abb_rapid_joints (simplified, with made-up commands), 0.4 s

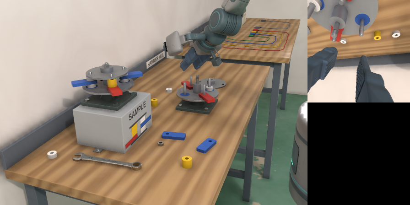R joints 9 19 133 39 -21 -14, 564 -144 169, 63 -33 -70, 57 81 13, 39. Torso joints 180. Camera 175 982 530, 39 -84 -39, -91 -40 -4
MoveAbsJ [9.2,19.0,133.2,39.4,-21.0,-14.1], v10, fine, tool0;
g_MoveTo 39.4;
Set_torso [179.5];

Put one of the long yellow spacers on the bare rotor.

MoveAbsJ [-3.2,14.4,142.1,35.0,-22.9,-11.8], v300, fine, tool0;
